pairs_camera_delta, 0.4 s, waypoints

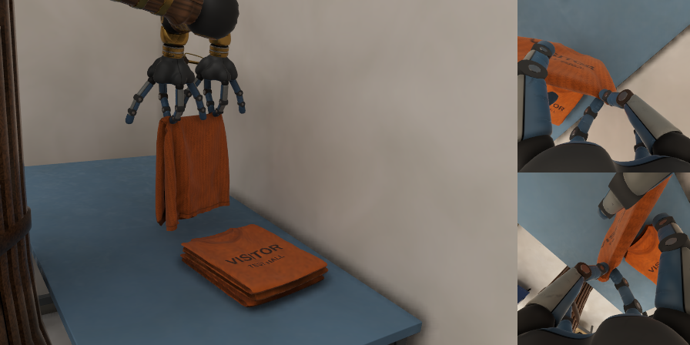R -266 -162 1482, -15 91 39, 55 40 -73, 0, tips 0 1 176, 116 0 177, 6 20 174, -116 0 177. L -151 -200 1638, -15 91 39, -55 -40 73, 0, tips 0 1 177, 116 0 177, -4 -17 175, -116 0 177. Base. Camera 1489, 7 -95 -30

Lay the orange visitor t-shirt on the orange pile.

R: position x=+41 y=+18 z=-16 rotation rx=+8.3 ry=+16.0 rz=+9.9 thumb thumb_x=+0 thumb_y=+23 thumb_z=-19 index index_x=+0 index_y=+0 index_z=+0 middle middle_x=-7 middle_y=-31 middle_z=-21 ring ring_x=+0 ring_y=+0 ring_z=+0 | L: position x=+86 y=+33 z=-54 rotation rx=+8.4 ry=+15.8 rz=+9.6 thumb thumb_x=+0 thumb_y=-25 thumb_z=-20 index index_x=+0 index_y=+0 index_z=+0 middle middle_x=+4 middle_y=+34 middle_z=-25 ring ring_x=+0 ring_y=+0 ring_z=+0 | base forward=+0 left=+0 turn_left=+0.0
